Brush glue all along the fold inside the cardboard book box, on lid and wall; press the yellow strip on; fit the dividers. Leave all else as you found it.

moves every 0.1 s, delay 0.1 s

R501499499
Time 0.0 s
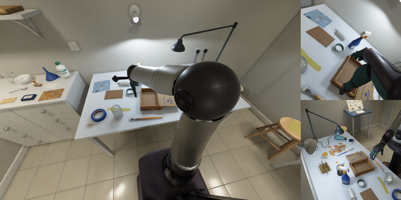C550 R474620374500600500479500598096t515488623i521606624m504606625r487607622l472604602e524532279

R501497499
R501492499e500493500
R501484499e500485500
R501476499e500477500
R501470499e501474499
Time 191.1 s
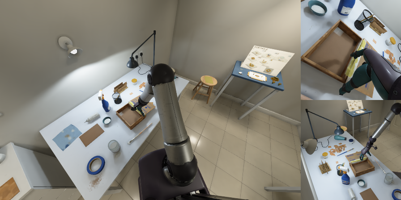C550 R476691375515598486430520568096t515487623i524605624m507607625r490540566l479539559e511559326

R502513498
R501507499
hold
Rm500502501
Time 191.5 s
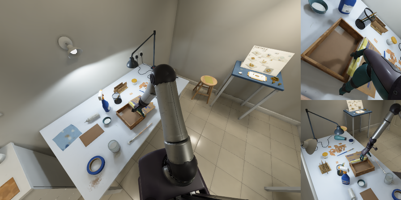C550 R476694375514598487430519568096t515487623i524605624m506605625r490540566l478539559e514561329

hold
R502502498
R502494498m500503501
R503487497
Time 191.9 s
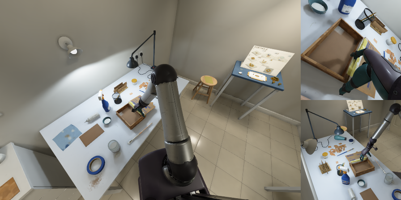C550 R476694375514598487430519568096t515487623i524605624m506605625r490540566l478539559e514561329

R505487495m500503500
R507494493m500499500
R507506493
R504514497
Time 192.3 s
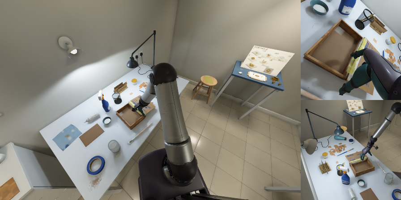C550 R478691373515598486430520568096t515487623i524605624m506607626r490540566l478539559e514558326

R502513498
hold
Rm500501500
hold
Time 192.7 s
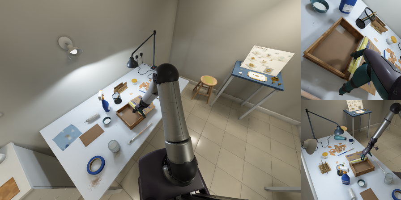C550 R478694373514598487430519568096t515487623i524605624m506605625r490540566l478539559e516560329

hold
R502502498m500502500
R502494498
R502487497e491490488
